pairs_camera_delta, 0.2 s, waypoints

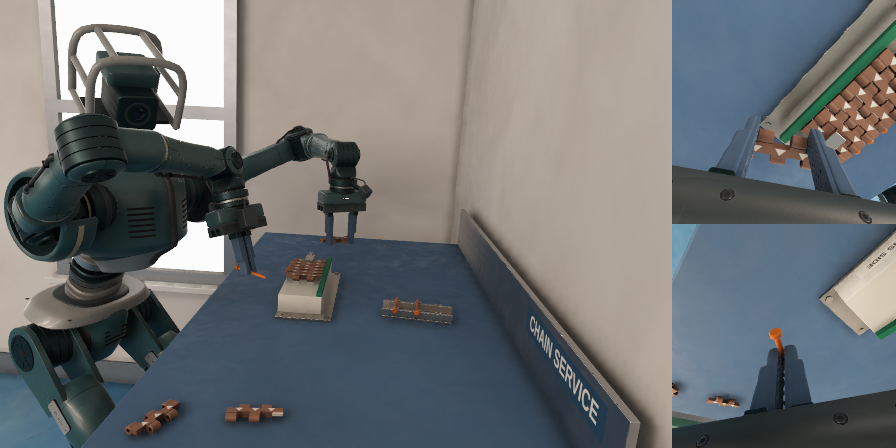R -172 86 1044, 23 97 0, 64 -15 75, 4. L 10 37 1318, -4 97 23, -91 5 -40, 47. Base. Camera 446, 5 -97 -23

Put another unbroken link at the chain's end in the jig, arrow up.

R: position x=+0 y=-3 z=+27 rotation rx=+0.2 ry=-4.9 rz=-1.1 grip=-4 | L: position x=+9 y=-4 z=+19 rotation rx=+0.2 ry=-3.4 rz=-0.8 grip=-10 | base forward=+0 left=+0 turn_left=+0.0
